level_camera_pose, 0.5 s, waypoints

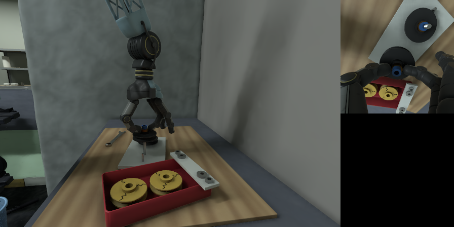R -86 181 550, 0 100 0, 82 0 57, 25, tips 0 -25 158, 30 94 176, 0 23 161, -30 94 176. Camera 299, 1 21 98, 100 -2 0
R478545387500600500582500557025t500500500i500500500m500500500r500500500

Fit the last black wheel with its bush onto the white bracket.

R478548387500600500583500557010t500511494m500484492r500501500
